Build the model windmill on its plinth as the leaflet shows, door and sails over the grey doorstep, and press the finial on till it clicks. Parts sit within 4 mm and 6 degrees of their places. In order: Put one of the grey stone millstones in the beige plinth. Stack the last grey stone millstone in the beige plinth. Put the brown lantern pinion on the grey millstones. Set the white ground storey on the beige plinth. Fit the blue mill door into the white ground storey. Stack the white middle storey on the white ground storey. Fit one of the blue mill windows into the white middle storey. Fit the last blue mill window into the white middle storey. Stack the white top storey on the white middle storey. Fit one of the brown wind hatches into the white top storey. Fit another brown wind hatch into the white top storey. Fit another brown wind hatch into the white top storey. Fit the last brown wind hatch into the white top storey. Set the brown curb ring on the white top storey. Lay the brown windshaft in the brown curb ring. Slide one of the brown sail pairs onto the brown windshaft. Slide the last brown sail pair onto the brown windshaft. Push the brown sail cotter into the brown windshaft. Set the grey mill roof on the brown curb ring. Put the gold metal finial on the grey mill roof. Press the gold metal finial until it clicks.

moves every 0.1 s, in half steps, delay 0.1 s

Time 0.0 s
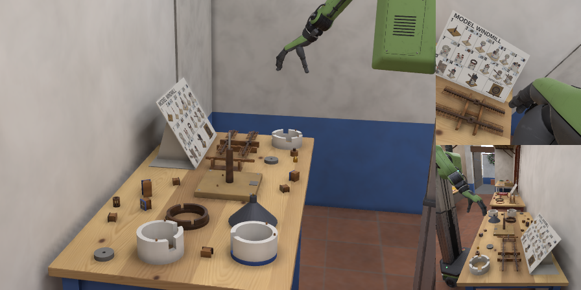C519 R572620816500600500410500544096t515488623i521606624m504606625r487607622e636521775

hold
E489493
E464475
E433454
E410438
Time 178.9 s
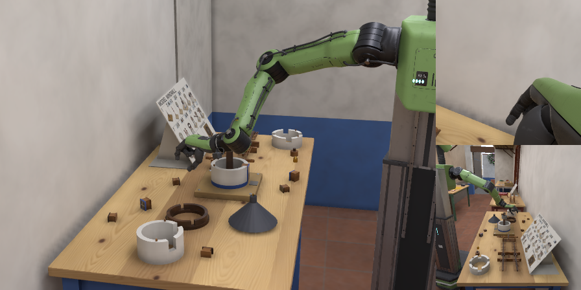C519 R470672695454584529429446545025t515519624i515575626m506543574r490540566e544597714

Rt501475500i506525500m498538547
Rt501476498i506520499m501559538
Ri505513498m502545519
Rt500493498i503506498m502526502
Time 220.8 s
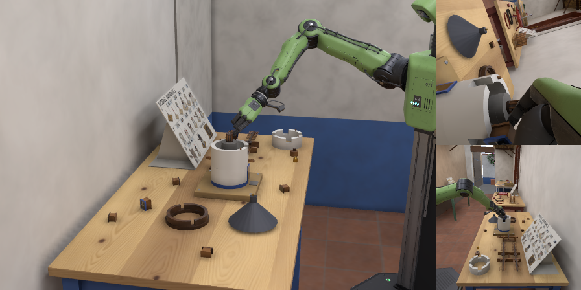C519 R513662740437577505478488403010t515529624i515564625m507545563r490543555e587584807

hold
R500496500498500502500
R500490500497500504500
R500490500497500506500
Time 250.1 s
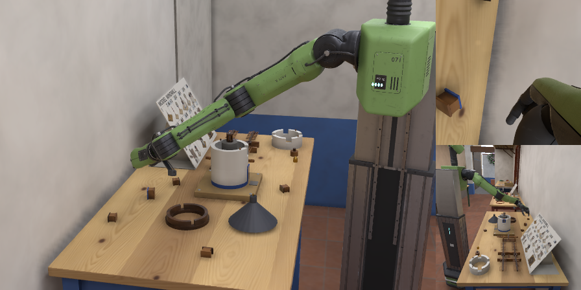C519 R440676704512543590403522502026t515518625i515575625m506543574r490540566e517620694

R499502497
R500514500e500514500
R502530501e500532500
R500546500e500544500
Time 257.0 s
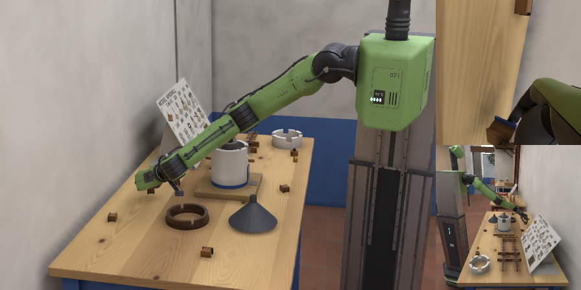C519 R441698704502550587402519491011t514530624i515566625m506545562r490543555e520633698

R498520499
hold
hold
R502500501
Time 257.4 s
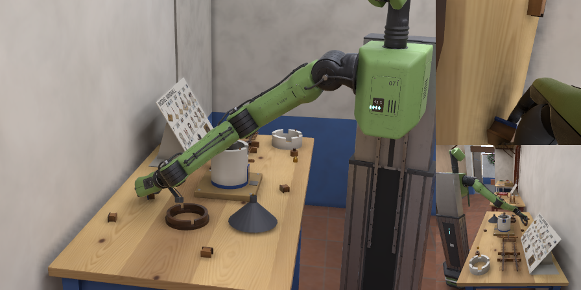C519 R441702704502550587402519491010t514530624i515566625m506545562r490543555e520638697

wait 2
Rt501505499i501495499
Rt500501500i500501500
Rt500499500i500502500
Rt500497500i500503500
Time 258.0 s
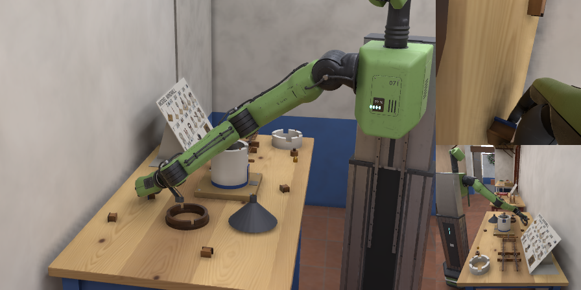C519 R441702704502550587402519491012t514529624i515567625m506545562r490543555e520638698

Rt500496500i500503500
Rt500490500i500507500m500499503r500499503
Ri500505500m500499506r500498506
Rt501494500i500504500r500497507
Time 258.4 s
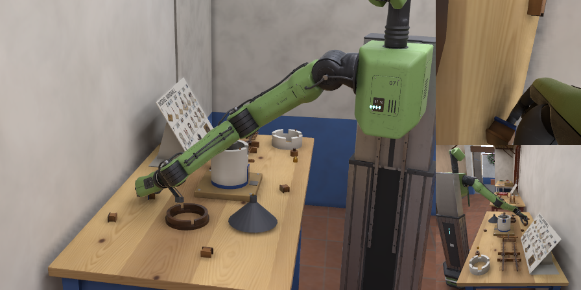C519 R441702704502550587402519491021t514522625i515572625m506545564r490542557e520638698

Rm500500506r500498506
Rm500500505r500499504
Rm500499505r500500503
hold
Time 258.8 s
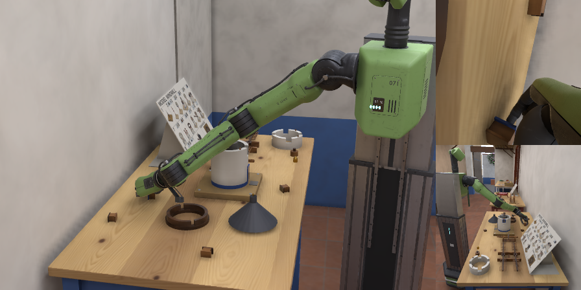C519 R441702704502550587402519491026t515519624i515575625m506544572r490540564e520638698

hold
Rm500500501
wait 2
R500496500
R500482500e500484500
R500466500e500468500
R501456498e500458500
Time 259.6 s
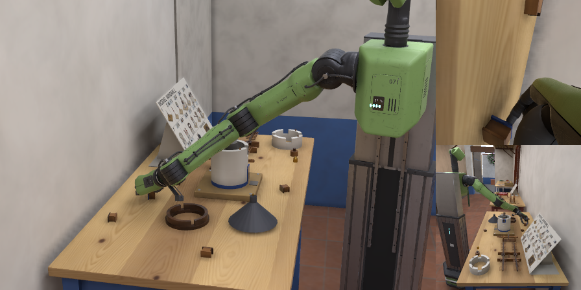C519 R440700704502550587402519492025t515518624i515575625m506543574r490540566e520637698

R503460499e501458498
R502472501e501470498
Re501486498
R500498500
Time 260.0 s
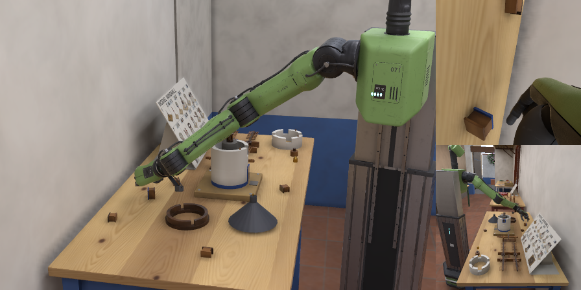C519 R441693704502550587402519491025t515518624i515575625m506543574r490540566e520629698

hold
hold
hold
R499480497506500499500
R498464496509500496500
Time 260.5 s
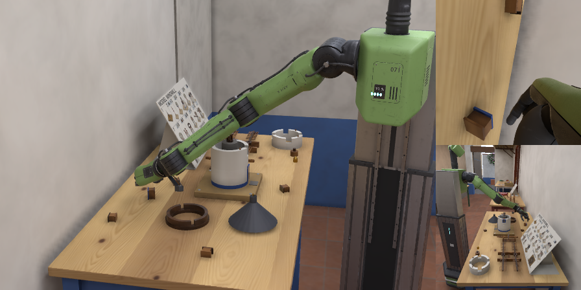C519 R441693704502550587402519492025t515518624i515575625m506543574r490540566e520629698

R498460496511502497500
R499468497508502498500
R500480500
hold
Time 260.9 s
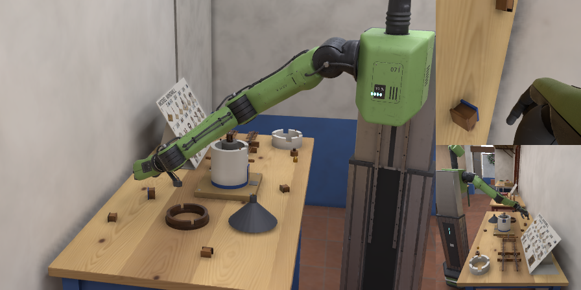C519 R440685703504543590402521494025t515518624i515575625m506543574r490540566e518626698

hold
hold
R501504498
R501516498e501516498
R500530500e500532500
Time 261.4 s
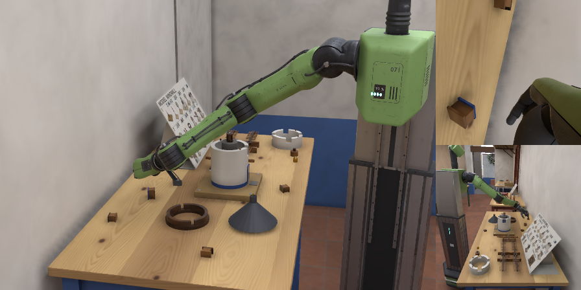C519 R440685704504543590403521494025t515518624i515575625m506543574r490540566e518626698

R500538500e500540500
R498530499e498532499
Re498516499
hold
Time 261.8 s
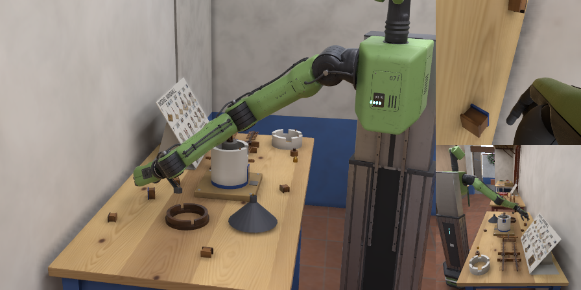C519 R440692704504543590403522494025t515518624i515575625m506543574r490540566e518633698

hold
hold
R502502501
hold
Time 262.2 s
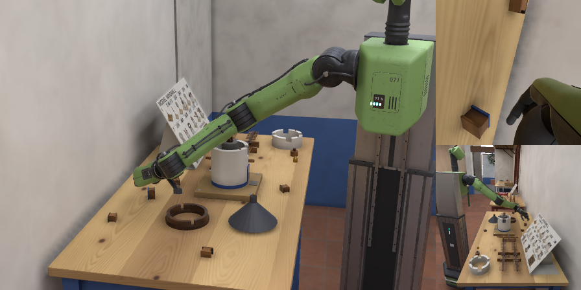C519 R440692704504543590403521494025t515518624i515575625m506543574r490540566e518633698

R502508501
R503516499497500498500
R503526499495498497500
R502532501495498497500
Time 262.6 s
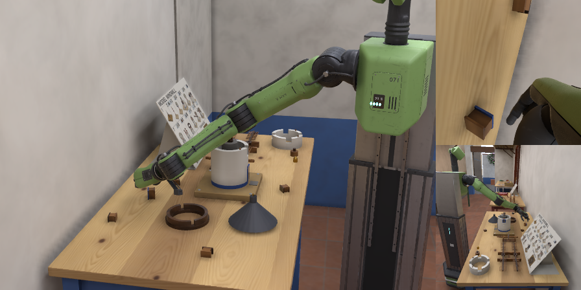C519 R441694704504544590403522494025t515518624i515575625m506543574r490540566e518634697

R502532501494498499500
R500528500494498499500
R500520500
R501514498498500499500
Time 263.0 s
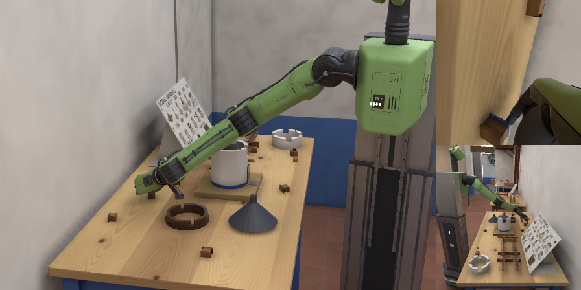C519 R441700704504548588403524491025t515518624i515575625m506543574r490540566e520636696

R501508498498500499500
hold
R500500500
hold
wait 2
